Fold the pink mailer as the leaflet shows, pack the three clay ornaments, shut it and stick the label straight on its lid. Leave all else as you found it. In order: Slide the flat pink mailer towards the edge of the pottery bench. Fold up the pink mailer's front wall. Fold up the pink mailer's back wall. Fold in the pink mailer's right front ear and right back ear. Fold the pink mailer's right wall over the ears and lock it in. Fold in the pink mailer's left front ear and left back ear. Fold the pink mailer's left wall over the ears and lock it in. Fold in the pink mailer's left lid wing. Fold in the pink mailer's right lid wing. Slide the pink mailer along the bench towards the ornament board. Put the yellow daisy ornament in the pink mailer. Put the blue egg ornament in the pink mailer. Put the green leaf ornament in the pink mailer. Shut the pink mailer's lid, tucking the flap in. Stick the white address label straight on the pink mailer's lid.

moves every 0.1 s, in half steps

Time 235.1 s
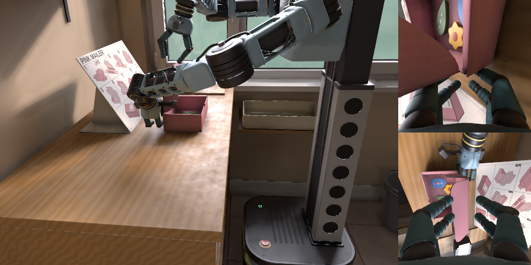C525 R477548512475597504404474514039t519473631i519528631m481528631r481473631e521514578 L462602506508571570492571430014t518515631i519485631m481485631r481515631e519538429

R433534513492500445500
R455532511493500465500
R483528507497500482500
R521526502500500498500e501510514
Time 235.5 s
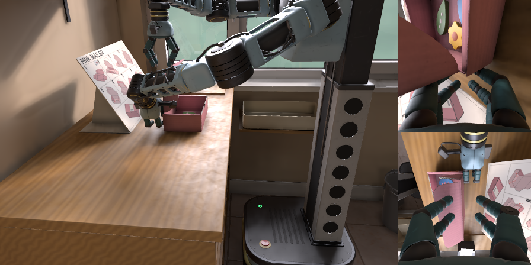C525 R469553513500600500401500515039t519473631i519528631m481528631r481473631e521514569 L462602506508570570492571430014t518515631i519485631m481485631r481515631e519538428

R554526496501500508500e499522537
R576532492503500514500
R586540490503500516500
R586552490503500516500
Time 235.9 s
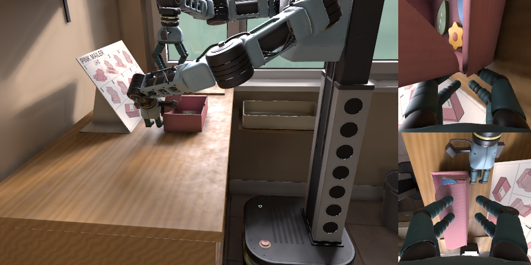C525 R478558512494600501401494514038t519473631i519528631m481528631r481473631e521518575 L462602506508570570492571430014t518515631i519485631m481485631r481515631e519538428

R582562491503500514500
R570572493501500514500t500499500
R560578493503500518500
R548578495505500528500t500498500
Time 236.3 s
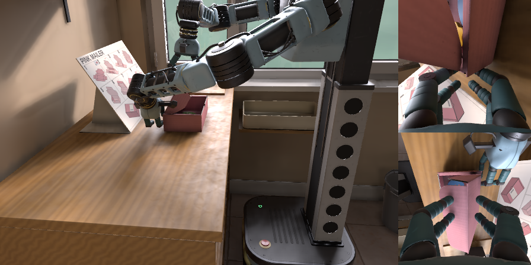C525 R489568510486599502402485514038t519473631i519528631m481528631r481473631e522525581 L462602506508570571492571430014t518515631i519485631m481485631r481515631e519538428

R538574497505500540500
R528566499507500548500
R520558498505500548500
R514548499506500544500r500501500e504512499
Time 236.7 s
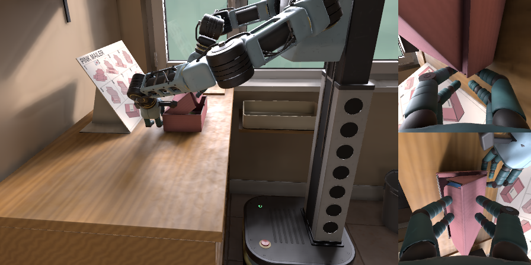C525 R494578510464593505408464514040t519471631i519528631m481528631r481472631e524530582 L462602506508570570492571430014t518515631i519485631m481485631r481515631e519538429

R510540498505500538500
R510534498504500534500t500503499i500496499m500496499r500504499 Lt501500500
R510530500504500530500t500506499i500491498m500491498r500509498
R512528500503500528500
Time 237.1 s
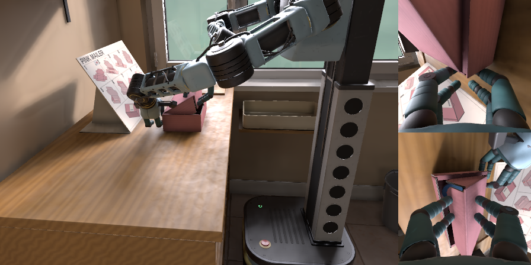C525 R495584509448585507416447512036t519473630i519525631m481525630r481474630e524531581 L462602506508570571492571430014t519515631i519485631m481485631r481515631e519538429

R514524499505500526500t500505500i500493499m500493499
R512516500504500520500
Rt500502500i500497500m500497500r500503500
R504504501t500501500i500498500m500498500r500501500
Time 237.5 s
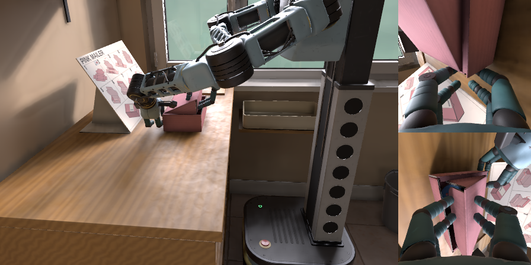C525 R497587509438578509423438511034t519474631i519524631m481525630r481476630e525533580 L462602506508570570492571430014t519515631i519485631m481485631r481515631e519538429

Rt500500499i500499500m500499500r500499501
Rt500499500i500499500m500499500
Rr500499501
Ri500500499m500499500r500499500
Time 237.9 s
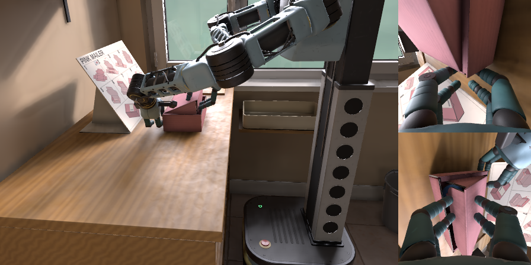C525 R497587509438578509423437511036t519472631i519525631m481526631r481474631e525533579 L462602506508570570492571430014t519515631i519485631m481485631r481515631e519538429

Rm500500499r500499500
Rm500501500
hold
R500500502499500492500
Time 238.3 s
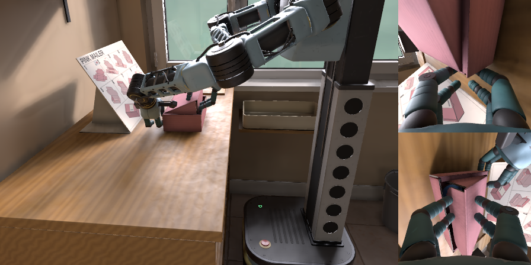C525 R497587509438578509423437511037t519472631i519525630m481526631r481473631e525533579 L462602506508570570492571430014t519515631i519485631m481485631r481515631e519538429

R498504502497500472500i500500501m500499500 Lt499500500
R500506502493500452500r500501500e501500518
R504508501491500443500i500499500
R510510500489500443500t500503500i500497500m500498500r500503500
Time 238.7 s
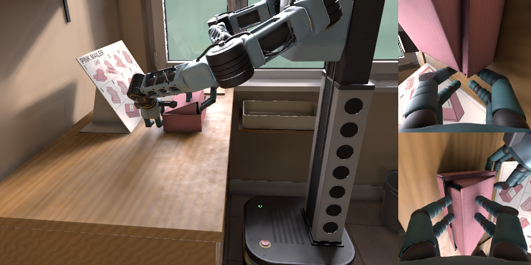C525 R498588509454588507413453512039t519471631i519526631m481526631r481472631e525533581 L462602506508570570492571430014t518515631i519485631m481485631r481515631e519538429

R514512499490500449500t500504499i500495499m500497499r500505499
R518516499492500457500i500496499 Lt501500500
R520518498494500467500t500501500i500498500m500498500r500501500
R520520498496500476500i500498500m500498500r500501500
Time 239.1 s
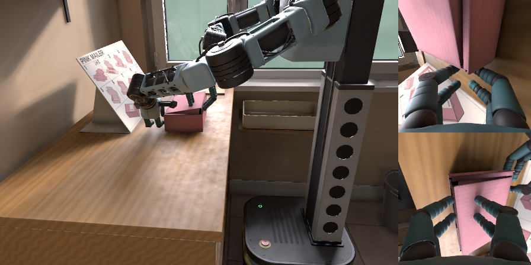C525 R500590509477597503404476514034t519475630i519525631m481525630r481476631e526535582 L462602506508571570492571430014t519515631i519485631m481485631r481515631e519538428

R516520499t500498501i500503501m500503501r500496501
R512518500499500492500
R510514500i500503500m500503501r500497500
R508510500
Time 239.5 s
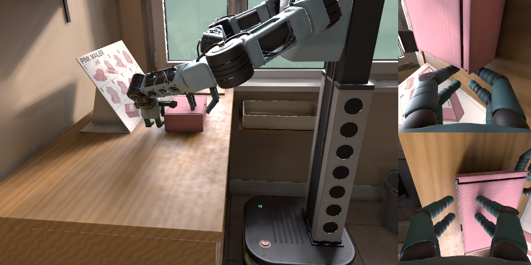C525 R502593508483598502403482514039t519473631i519528631m481528631r481473631e526537582 L462602506508570570492571430014t519515631i519485631m481485631r481515631e519538428

R506506501
Ri500499500
hold
Rm500498500
hold
Rm500497500
R502494502t500506500i500495500m500489500r500505500
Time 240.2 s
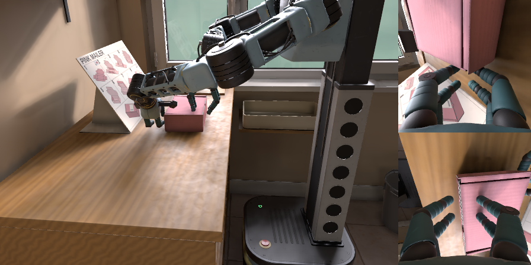C525 R503594508483598502403483514039t519473631i519528631m481530632r481473631e526537582 L462602506508570570492571430014t519515631i519485631m481485631r481515631e519538429

R502480502
R500468522501502506500t500506500i500495500m500494499
R496462564503502518500t500504500i500495500m500495499r500505500e503474558
R491466605505504528500t500501500i500498500m500498499r500501500e514470595
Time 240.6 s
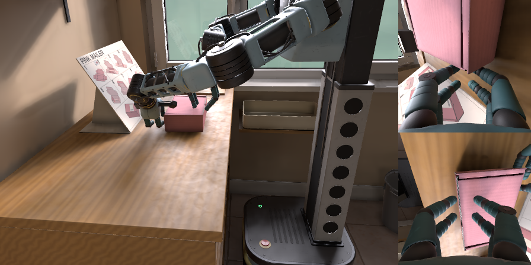C525 R502590511480598503403480515027t519480631i519523631m481521631r481478631e526536585 L462602506508570571492571430014t519515631i519485631m481485631r481515631e519538428

R491470636507504535500t500505498i500493498m500491498r500506498e527466621
R489476649507506537500t500501500i500497500m500499500r500502500
R490480652509506539500t500504499i500494499m500496499r500505499
R488486653509506539500t500499501i500500501m500502501r500500501
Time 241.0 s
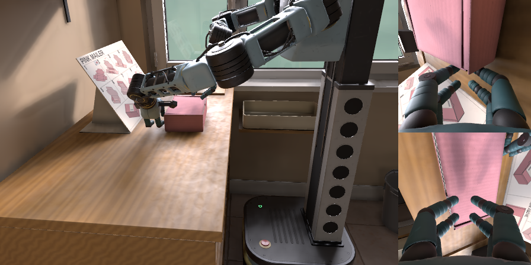C525 R500586532462592506409461516019t519482631i519518630m481517630r481482630e532531604 L462602506508570570492571430014t519515631i519485631m481485631r481515631e519538429

R490494652509504539500m500502501
R489500655509504539500e595476614
R490504652509504539500t500499500e606476608
R490508652509506539500t500499500e616478598
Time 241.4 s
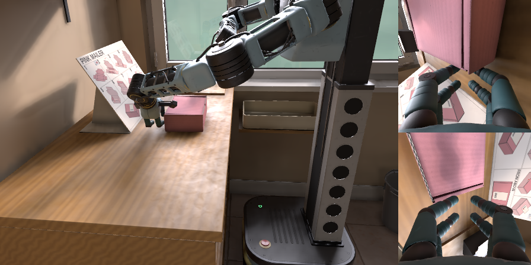C525 R497586556444582511419443516020t519482631i519518631m481519631r481481631e545528623 L462602506508570570492571430014t519515631i519485631m481485631r481515631e519538429

R490510652509506539500e624478586
R490510652509506539500e630478575
R490510652510506541500e630476563
R490508652509504539500e625474548
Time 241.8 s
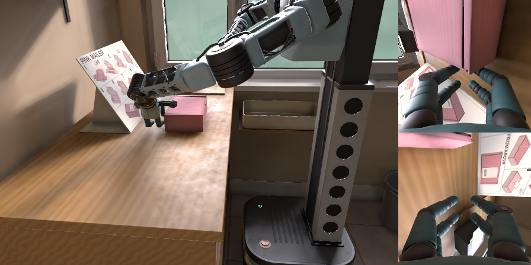C525 R495587580429568517434427515021t519481631i519519631m481519631r481481631e565524636 L462602506508571570492571430014t519515631i519485631m481485631r481515631e519538429

R492506652508504533500
R492504632507502525500
R498502588
R501500547
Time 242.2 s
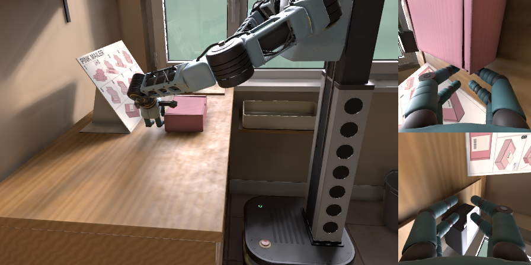C525 R493588601419556520446417513021t519481631i519519631m481519631r481481631e581520640 L462602506508571570492571430014t519515631i519485631m481485631r481515631e519538429

R501500516
hold
hold
hold
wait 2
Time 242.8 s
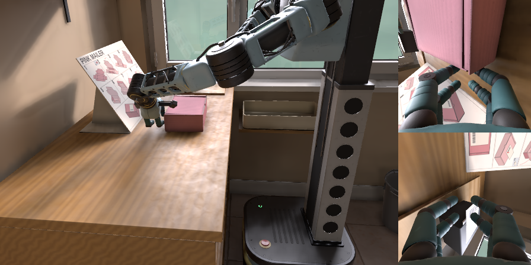C525 R493588603419555520447416513021t519481631i519519631m481519631r481481631e583520641 L462602506508571570492571430014t519515631i519485631m481485631r481515631e519538429

R501498496
hold
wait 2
R502498498
hold
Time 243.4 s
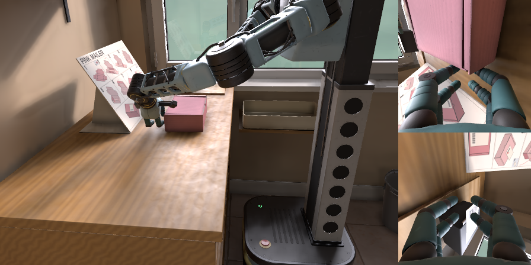C525 R493588603419555520447416513021t519481631i519519631m481519631r481481631e582520641 L462602506508571570492571430014t519515631i519485631m481485631r481515631e519538429

hold
R489500504
R476500511
R466502517
R465502517
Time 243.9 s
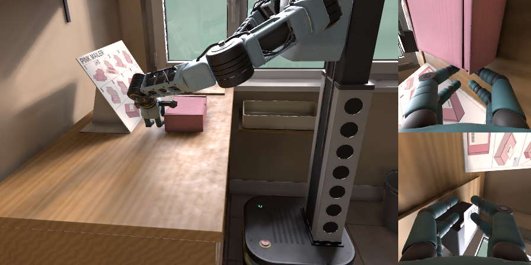C525 R490588604419555520447416513021t519481631i519519631m481519631r481481631e581520640 L462602506508571570492571430014t519515631i519485631m481485631r481515631e519538429

R474502511
R485500507500500502500
hold
hold
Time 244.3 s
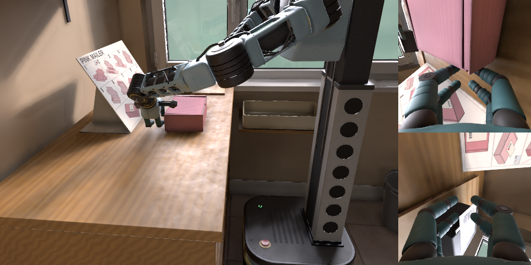C525 R487588606419555520447416513021t519481631i519519631m481519631r481481631e580520640 L462602506508571570492571430014t519515631i519485631m481485631r481515631e519538429

hold
Rt500505500i500495500m500495500r500505500
hold
Rt500505500i500495500m500495500
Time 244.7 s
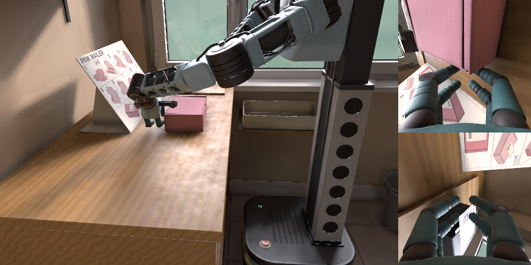C525 R486588606419554520447416513014t519485631i519515631m481515631r481485631e580520640 L462602506508571570492571430014t519515631i519485631m481485631r481515631e519538429

Rt500505500i500495500m500495500r500505500
Rt500505500i500495500m500495500r500505500
Rt500505500i500495500m500495500r500505500
Rt500505500i500495500m500495500r500505500
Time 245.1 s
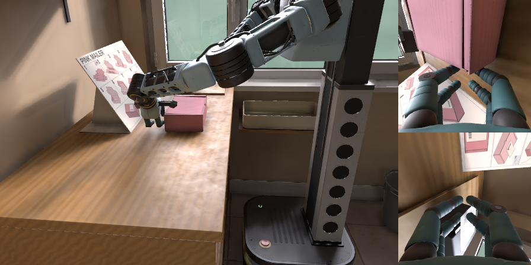C525 R487588606419554520447416513003t519491631i519510631m481510631r481490631e580520640 L462602506508571570492571430014t519515631i519485631m481485631r481515631e519538429

Rt500505500i500495500m500495500r500505500
Rt500505500i500495500m500495500r500505500
Rt500502499i500497499m500497499r500502499
Rt500504497i500493496m500493496r500506496
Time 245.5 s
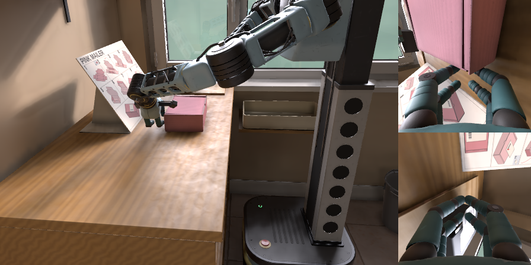C525 R487588606419554520447416513000t519494631i519507632m481507632r481493631e580520640 L462602506508571570492571430014t519515631i519485631m481485631r481515631e519538429

Rt500502498i500495497m500495497r500504498
hold
Rm500496498
hold
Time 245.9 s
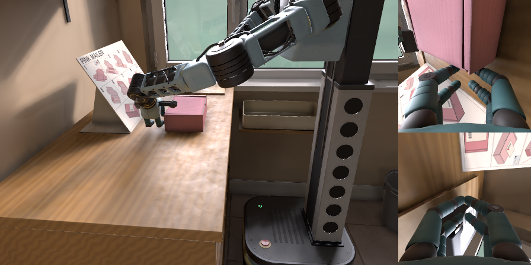C525 R486588606419554520447416513000t519494631i519506631m481507631r481493631e580520640 L462602506508571570492571430014t519515631i519485631m481485631r481515631e519538429

hold
R500490500
R500480500
R498472500t500502499i500497498
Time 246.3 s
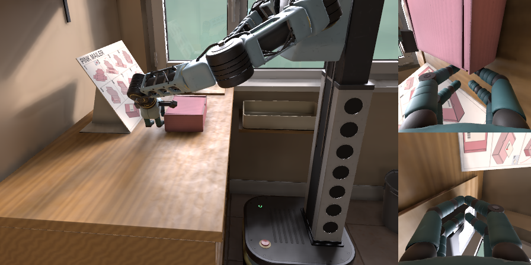C525 R486587606419554520447416513000t519494631i519506631m481507631r481493631e580520640 L462602506508571570492571430014t519515631i519485631m481485631r481515631e519538429

R494464501
R478444504
R462422503 L500494500
R463416476 L496466509498498500500
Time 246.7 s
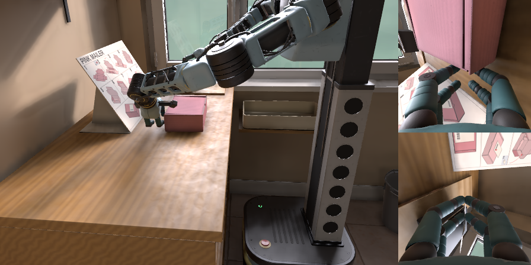C525 R483579606419554520447416513000t519494630i519507630m481507631r481494631e581518641 L462601506508571570492571430014t519515631i519485631m481485631r481515631e519538429

R479422441500496500500 L492434520
R505444407500474498500 L499410529496498501500
R526464391499448496500 L516400532
R541480384499428494500 L542408531496500501500
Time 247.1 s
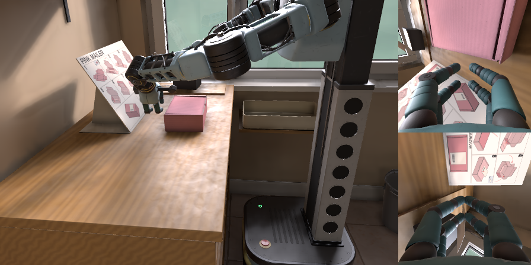C525 R482570593417556508444417505000t519494630i519507630m481507631r481494631e579517640 L462589510507572569493569428014t519515631i519485631m481485631r481515631e518533427

R547490385501416494500 L569418530496500501500
R551498384501412494500 L589432528496500501500e512460455
R549504385500410492500 L594446523496500499500
R548508387500410492500 L572464515
